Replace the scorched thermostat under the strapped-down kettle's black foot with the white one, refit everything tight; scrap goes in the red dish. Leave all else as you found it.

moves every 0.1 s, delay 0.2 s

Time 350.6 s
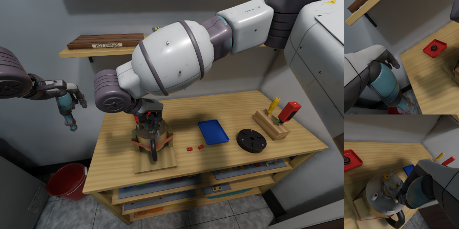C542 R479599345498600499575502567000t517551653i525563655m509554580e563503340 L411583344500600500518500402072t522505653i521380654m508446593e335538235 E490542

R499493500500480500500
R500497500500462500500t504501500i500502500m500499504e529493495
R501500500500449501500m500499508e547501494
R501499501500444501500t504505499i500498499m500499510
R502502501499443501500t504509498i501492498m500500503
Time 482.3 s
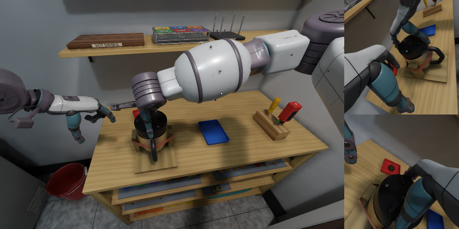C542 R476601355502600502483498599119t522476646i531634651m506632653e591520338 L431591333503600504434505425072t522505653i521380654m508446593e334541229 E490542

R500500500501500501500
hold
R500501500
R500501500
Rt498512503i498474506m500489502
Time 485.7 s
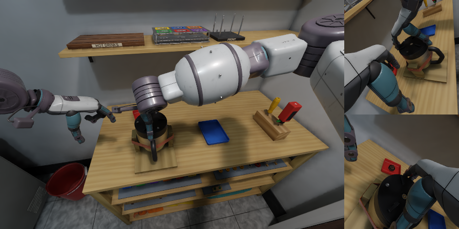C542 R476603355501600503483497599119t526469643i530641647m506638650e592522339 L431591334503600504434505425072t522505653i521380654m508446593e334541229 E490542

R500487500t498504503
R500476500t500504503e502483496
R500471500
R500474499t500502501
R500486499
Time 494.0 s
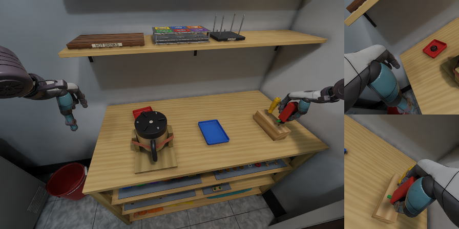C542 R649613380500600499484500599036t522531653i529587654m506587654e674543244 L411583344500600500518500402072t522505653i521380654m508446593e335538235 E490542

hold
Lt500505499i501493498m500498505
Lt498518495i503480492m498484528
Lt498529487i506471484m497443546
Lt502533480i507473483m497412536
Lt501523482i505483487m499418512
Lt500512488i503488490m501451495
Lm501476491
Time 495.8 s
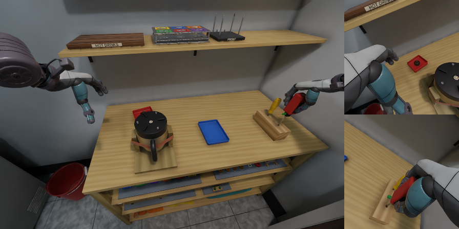C542 R648597380500600500483500598036t521531653i529587654m506588654e674544243 L434576351528596503515499401119t521530642i529356645m506357647e338539244 E490542

R441486495499483500500 L556482516504502477500t500497502i500511505m500511503e512512526
R437486496499482500500 L556481516504502477500t500495503i500511503m500511501e513512527
R437486495499482500500 L556482515503501477500t500492504i500512501m500511500e514515528
R437487494499482501500 L553483515503501478500t500490505i501510500m500511500e516519528
R437486495500482501500 L543487512503501482500t500490505i501509500m500511500e515518523
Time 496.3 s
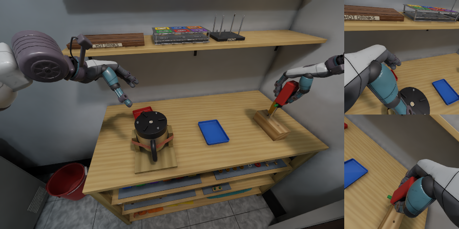C542 R625583378501600499460501592036t521531653i529587654m506588654e673541249 L465564359563578506512499401119t521522647i529374655m506375655e344543259 E490542

R436486495500482501500 L531491508503501487500t500489503i500509500m500511500
R435486495499482501500 L516495504502500493500t500490502i500510500m500505500
R435486495499482500500e488484535 L505498501t500491500i500504500m500505500
R436486494499482500500e486480535 Lt500491500i500504500m500504500e499500499
R437485494500482501500e484480536 L499500500500500499500t500490500
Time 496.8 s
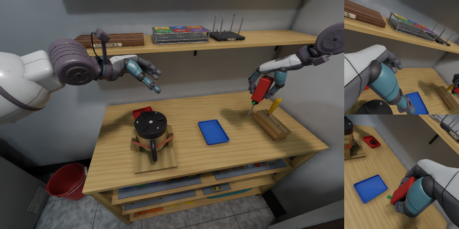C542 R592576375502600499433502575036t521531653i529587654m506588654e669535263 L485557365581558507509500400095t521506654i530390655m506391655e350550270 E490542

R437485494499482501500e481480538 Lt500490500i500503500
R437485495499482501500e478480540 Lt500499500m500501500
R437485495499482500500e475479541 Lt500494501i500506500m500503500
R437486495500482500500e472482542 Lt500499500i500501500m499500500
R437484495500482501500e470483541 Li500499500m500499500
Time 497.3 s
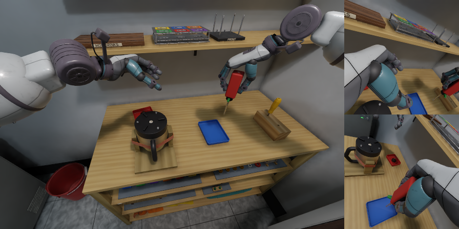C542 R560569372503600498413503549036t521531653i529587654m506588654e660525282 L485557365582557508510500400078t521493654i530395655m506395655e350550270 E490542

R437485494499482501500e466481541 Lt500500499
R438486495499483501500e463484541 Lt500498500
R438486495500483500500e460485540 Lt500495500i500504500m500502500
R440485495500483500500e458486538 Lt501487500i500509500m500505500
R443486494499484500500e458488535 L500500499t500501500i500499500m500500499
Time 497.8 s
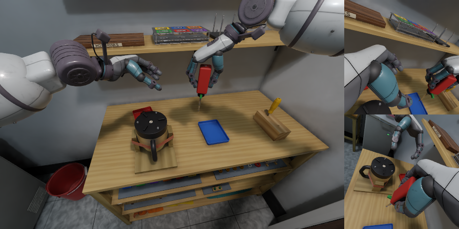C542 R527562369503600498402504519036t521531653i529587654m506588654e643515304 L485557365582557508510500400076t521491653i530395655m506395655e350550270 E490542

R454488495499487501500e464490527 Lt500503500m500498500
R467491497500491501500
R484497498500495501500
hold
hold
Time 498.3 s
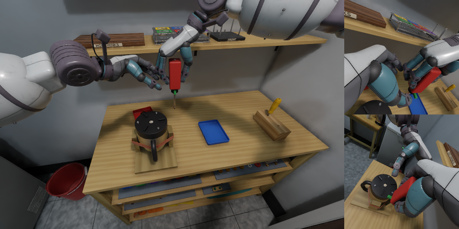C542 R501556366504600498400504493036t521531653i529587654m506588654e624509320 L486558365582557508510500400073t521489654i530395655m506395654e351550270 E490542

hold
hold
hold
L499500500
L498500500
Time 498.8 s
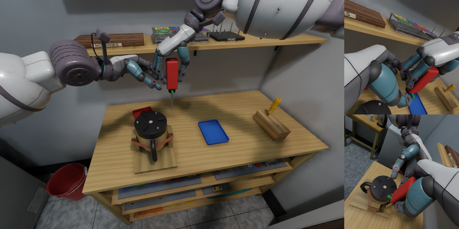C542 R500556366503600498400503491036t521531653i529587654m506588654e622510321 L485557365582557508510500400074t521489654i530395655m506395655e350550270 E490542

hold
hold
hold
L510505502
L520511505
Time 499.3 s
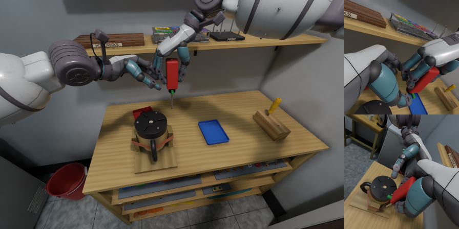C542 R500556366503600498400503492036t521531653i529587654m506588654e622510321 L485557365582557508510500400074t521489654i530395655m506395655e350550269 E490542

L530517507
L533519508500500501500
L529519505
L521513503e513509515
R499498499 L510507504e507505508
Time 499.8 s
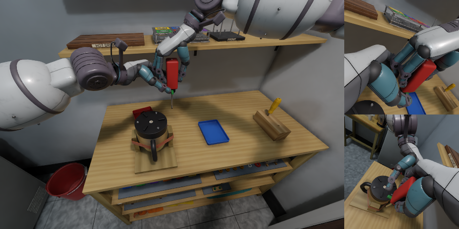C542 R500556366503600498400503492036t521531653i529587654m506588654e622510321 L495563368581558507509500400074t521489654i530395655m506395655e357555278 E490542

L505504507e505501506
L503502508t500498500
L502502508
L501502509t499494500
L501501509
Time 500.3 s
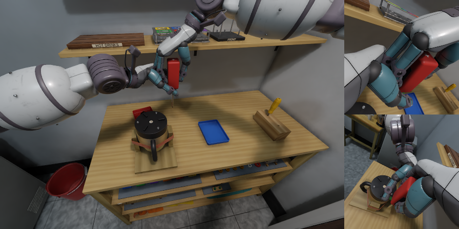C542 R500556367503600499400503492036t519530653i529585654m505586654e623510320 L500567371582557508510500400078t522493653i530395655m506395655e361558282 E490542

L501500500t499495500
L500499492
Rt506539486i501476492 L490492490t500494500
L479483492e485482486
L467475494e480477479
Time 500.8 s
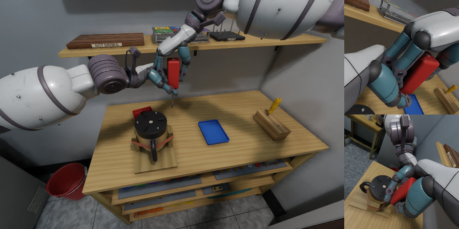C542 R500556366503600498400503492036t519529653i529585654m506586654e623510320 L500567372582557509510501401075t521490653i530395655m506395655e361559282 E490542

L464475495e479479476
R500499499500500499500 L475482497t500500499e486486483
Lt500503500
L500500500
hold
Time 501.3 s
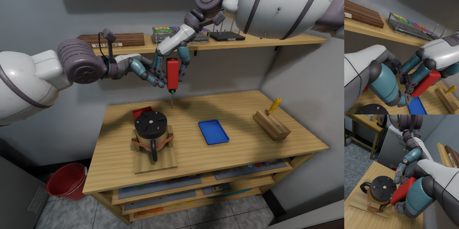C542 R500556366504600498400503492036t520530653i529585654m506586654e623510321 L487557369581558508510500400071t521486653i530395655m506395655e353550273 E490542

hold
hold
R496498494500508500500 L488503495500500504500
R492499489501517500500 L475507492499499509500
R489499483501525500500 L463510487498498513500
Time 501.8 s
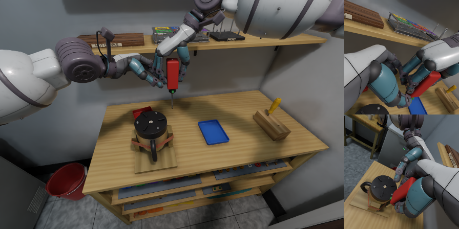C542 R500556366504600498400504492036t520530653i529585654m506586654e622510321 L487557368581558508509500400074t521489653i530395655m506395655e352550273 E490542

R486499478501530500500e507474485 L456513484498499516500e483482474
R485499476501532501500e503468485 L452514484498499518500e482481472
R485500477501532501500e496466487 L452514484497499518500
R486500478501532501500 L454514485497499518500
R486501478501532500500 L455516486497499518500
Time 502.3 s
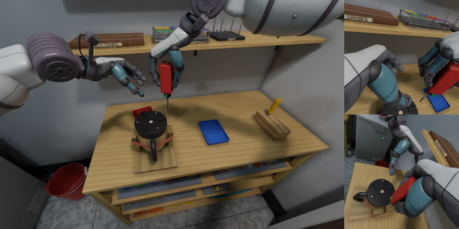C542 R494556357503600497406504535036t520530653i529585654m506586654e625499315 L467564362566575508512500401074t521489653i530395655m506395655e345543261 E490542

R486501478501532500500e480481504 L453516486497498519500
R485500478501532500500e474483509 L451516485497498520500
R487501482500528500500e472481508 L450517484497499520500
R490501486500521500500e474481505 L450518484497499520500
R494502491500512499500e483487503 L451518484497498519500
